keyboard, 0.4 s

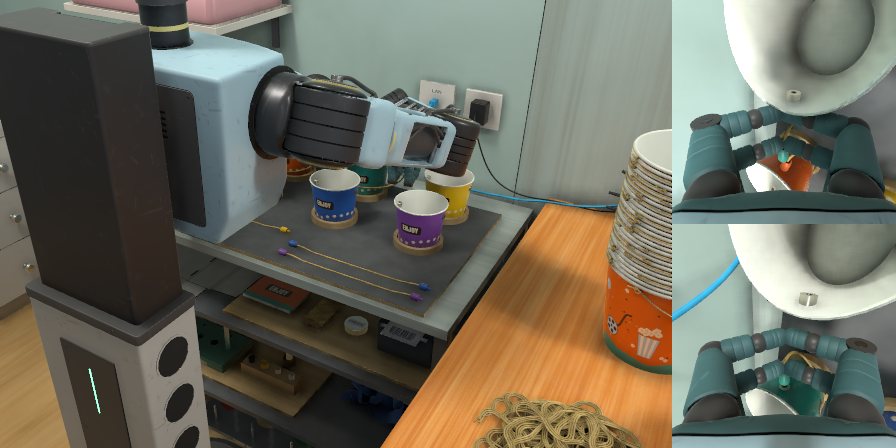R 173 631 1342, 25 85 47, -33 53 -78, 0, tips 19 -4 110, 19 7 111, -19 7 110, -19 -7 110. L 13 623 1422, 23 83 51, -33 56 -76, 0, tips 19 4 110, 19 -7 110, -19 -8 109, -19 7 109. Base. Camera 707, 0 50 87, 100 -1 0

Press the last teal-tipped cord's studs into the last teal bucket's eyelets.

R> a2 w1 L> d1
